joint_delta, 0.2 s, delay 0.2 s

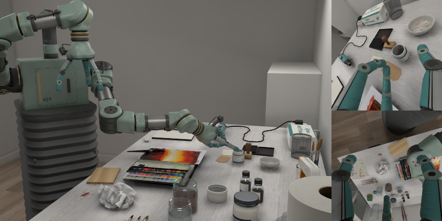R joints 120 7 -88 80 -105 125 122, 452 26 373, 0 0 -100, 0 100 0, 142, tips 0 -82 147, 71 41 147, -71 41 147. L joints 67 -15 82 87 65 46 -64, 480 601 89, -8 86 -51, 100 5 -8, 52, tips 0 82 147, 8 -5 147, -8 -5 147. Torso joints 287. Camera 1709 -286 552, -87 44 -21, 45 89 -1

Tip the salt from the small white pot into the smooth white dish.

L458559500419514490550501t500500500i500500500m500500500
